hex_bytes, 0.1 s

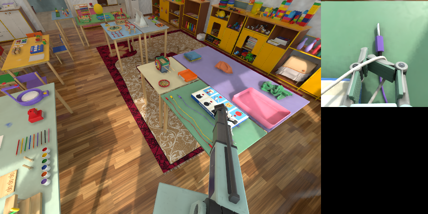R 551 916 507, 39 69 -61, -84 0 -54, 19. Base. Camera 943, 0 75 66, 100 0 0

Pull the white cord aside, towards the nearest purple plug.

8077ED7497FC7F67FDD0F7FD8027FD
